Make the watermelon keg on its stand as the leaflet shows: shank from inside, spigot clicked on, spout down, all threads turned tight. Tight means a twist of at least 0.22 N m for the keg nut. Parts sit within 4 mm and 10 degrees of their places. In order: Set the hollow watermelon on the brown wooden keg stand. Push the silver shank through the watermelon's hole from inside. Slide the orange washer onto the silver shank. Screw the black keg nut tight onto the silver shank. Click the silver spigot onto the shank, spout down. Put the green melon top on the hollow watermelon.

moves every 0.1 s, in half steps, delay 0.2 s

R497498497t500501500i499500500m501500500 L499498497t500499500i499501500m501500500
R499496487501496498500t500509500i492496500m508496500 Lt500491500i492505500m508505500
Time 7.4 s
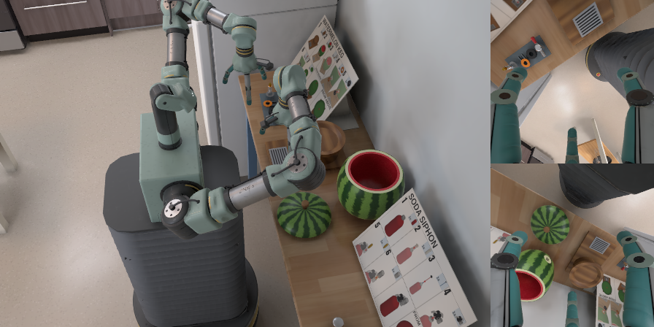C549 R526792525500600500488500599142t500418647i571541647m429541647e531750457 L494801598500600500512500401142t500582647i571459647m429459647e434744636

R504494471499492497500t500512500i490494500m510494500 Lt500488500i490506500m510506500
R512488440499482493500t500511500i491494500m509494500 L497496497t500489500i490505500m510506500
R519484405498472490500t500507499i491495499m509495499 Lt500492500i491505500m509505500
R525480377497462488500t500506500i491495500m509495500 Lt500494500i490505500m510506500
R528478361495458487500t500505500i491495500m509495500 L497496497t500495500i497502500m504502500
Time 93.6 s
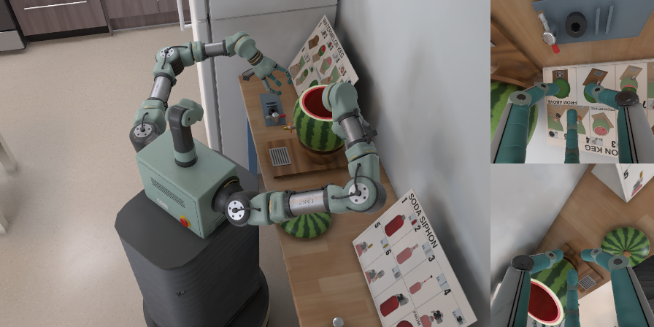C549 R577793521530594517410533472033t500475646i521512646m479512646e570765447 L527834635556583491464534587048t500532647i528484647m472484647e426791628

L479504492514510562500
L482514493511508556500
L483526492509508551500
L487550495507506536500
L490568498505504522500
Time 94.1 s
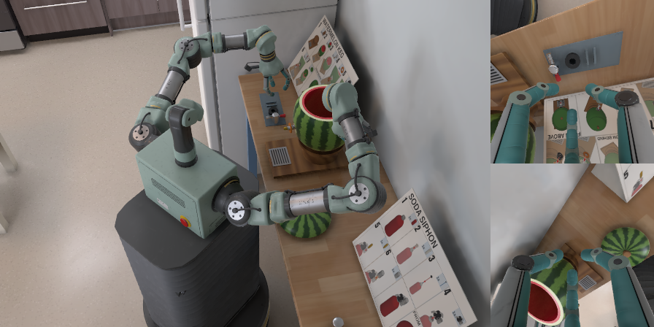C549 R577793521530594517410533472033t500475646i521512646m479512646e570765447 L522836634514599498460508591048t500532647i528484647m472484647e446780618

L493568499502502510500
L495552498
L497528497
hold
L497500499
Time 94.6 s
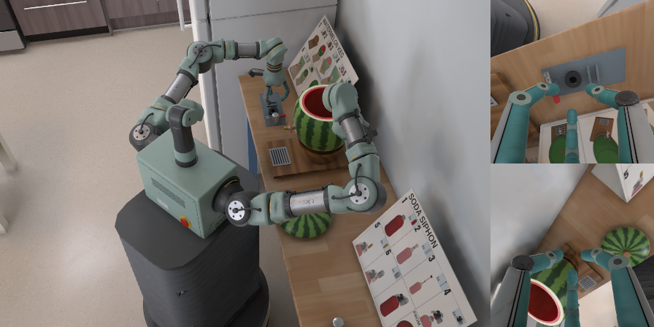C549 R577793521529594517410533471033t500475646i521512646m479512646e570765447 L520849633500600500462500592048t500532647i528484647m472484647e451785618

hold
hold
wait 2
L496498500
hold
hold
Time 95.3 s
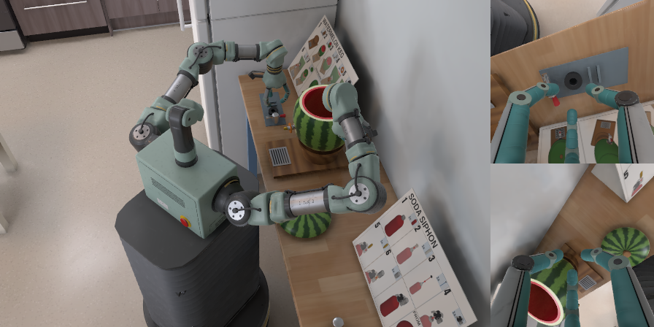C549 R577793521529594517410533472033t500475646i521512646m479512646e570766447 L520850633500600500462500592048t500532647i528484647m472484647e451785618

L496506500500498500500
L496518502500496500500
L496536502500492500500
L496550502500490500500
L496556502500490500500
L496554502500492500500
L496544502
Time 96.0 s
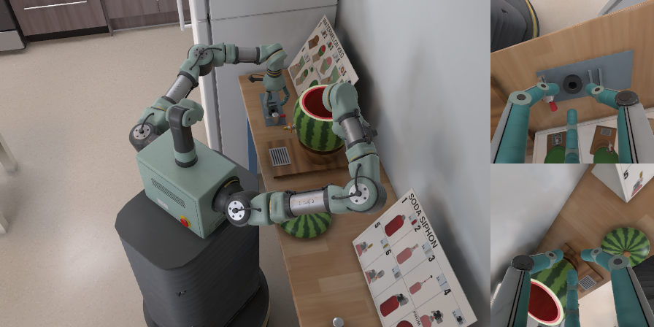C549 R577793521529594517410533472033t500475646i521512646m479512646e570766447 L520857634500600500458500591048t500532647i528484647m472484647e451790619

L496534500
L496522500
L497514499
L497506499
hold
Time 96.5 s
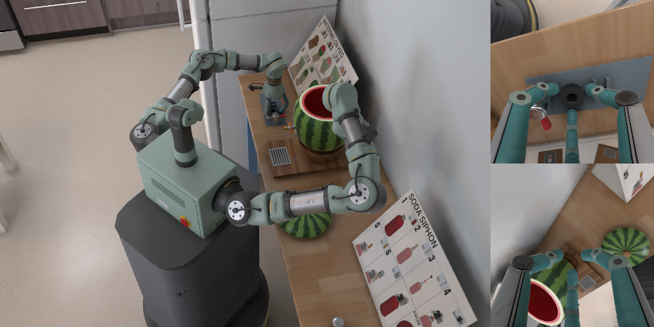C549 R577793521529594517410533472033t500475646i521512646m479512646e570765447 L520865634500600500455500589048t500531647i528484647m472484647e452794620

Lt500502500
hold
Lt500496500i496502500m504503500
Li495503500m505503500
Lt500496500i495503500
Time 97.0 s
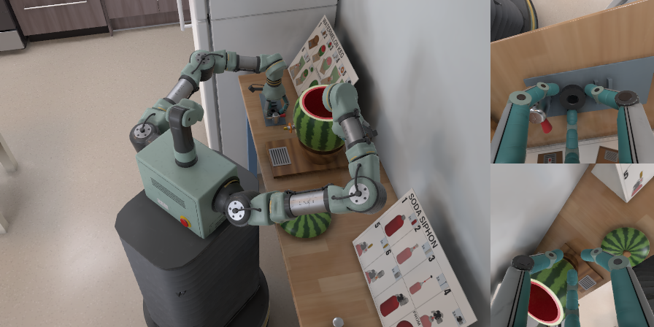C549 R577793521529594517410533472033t500475646i521512646m479512646e570765447 L520866634500600500455500589046t500530646i527484647m473484647e452795620

Lt500495500i495503499m505504499
L496500500t500495500i495503499m505504499
Lt500501500i500501500m505503500
Lt500497498i495504498m506503498
Lt500492496i489507495m511506495
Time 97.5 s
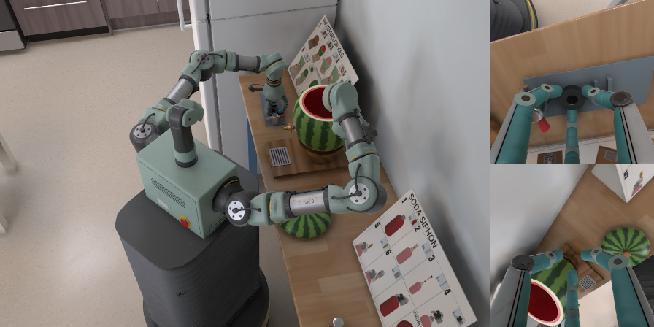C549 R577793521529594517410533472033t500475646i521512646m479512646e570765447 L520866634500600500455500589037t500526647i522487647m476486647e451795620

Lt500487495i485508493m514509493
hold
Lt500489496i486508494
hold
Lm513508494
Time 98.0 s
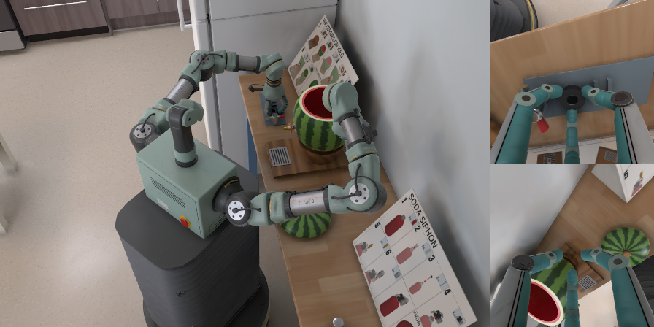C549 R577793521529594517410533472033t500475646i521512646m479512646e570765447 L520866634500600500455500589035t500525646i521487646m478487646e451795620

hold
L497496499
L497488499
L497472499
L497446499
L497424499
L497408499
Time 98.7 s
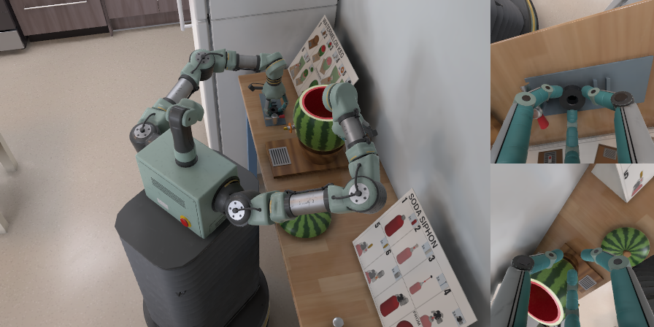C549 R577793521529594517410533472033t500475646i521512646m479512646e570766447 L520862634500600500455500589035t500525646i521487646m478487646e451792620

L497402499
L497402499
L497408499
L497424499
L497446499
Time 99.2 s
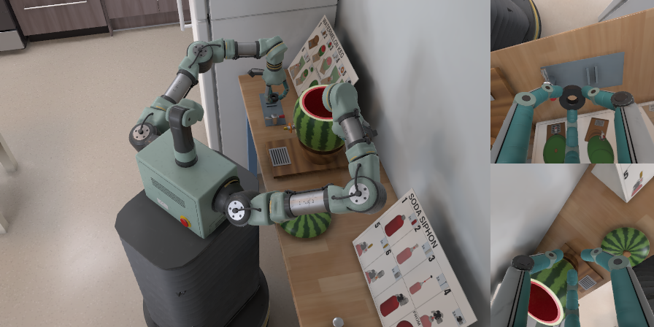C549 R577793521529594517410533472033t500475646i521512646m479512646e570766447 L520842634500600500455500589035t500525646i521487646m478487646e451781616

L497470499
hold
hold
L496498500
Li487509494
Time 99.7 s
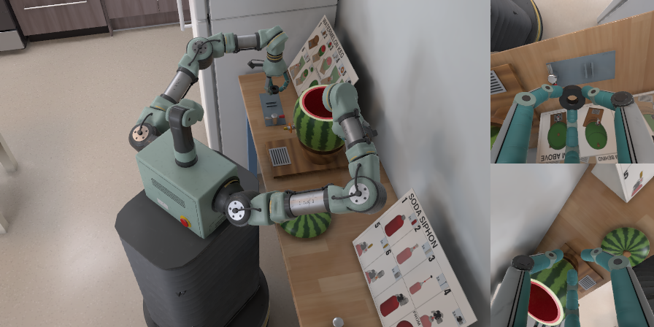C549 R577793521529594517410533472033t500475646i521512646m479512646e570765447 L520836634500600500455500589035t500525646i521487646m478487646e452777615

hold
B496497502
B490491507
B483483512
B476476516
B469470520
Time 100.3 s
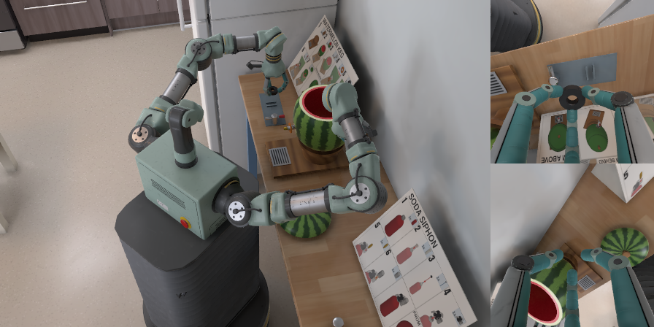C549 R576793519529594517411533470033t500475646i521512646m479512646e571765444 L518836631500600499454500589035t500525646i522488646m478487646e450777610

B463465524
B458460527
B455456530
B452453532
B450451533
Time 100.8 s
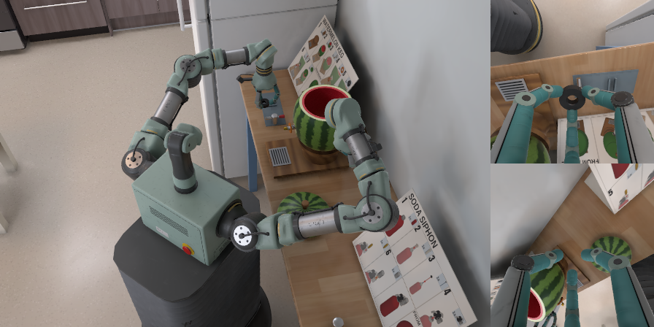C549 R576793505528594520413533463033t500475646i521512646m479512646e576765432 L509836612500600500447500585035t500525646i522488646m478487646e443777590

B449450533
B450450533
B451451533
B453454532
B456457529
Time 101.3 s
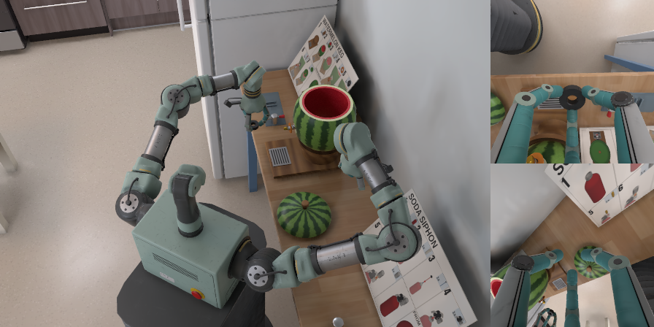C549 R578793482525594523419533452033t500475646i521512646m479512646e589766409 L498836579500600500436500577035t500525646i522488646m478487646e435777545

B460462526
B465467523
B471473519
B478479514
B485485510
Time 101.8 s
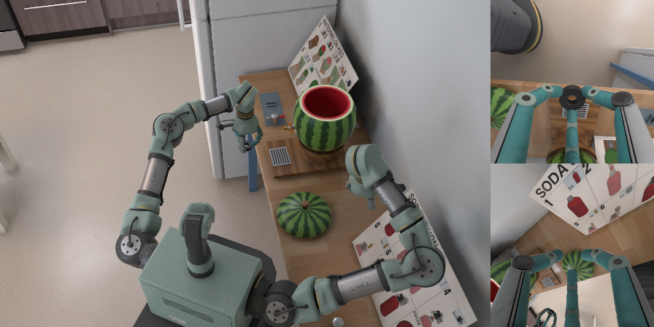C549 R581793466523594526424533445033t500475646i521512646m479512646e598765395 L492836556500600500429500571035t500525646i522488646m478487646e433777516

B492492505
hold
hold
hold
hold
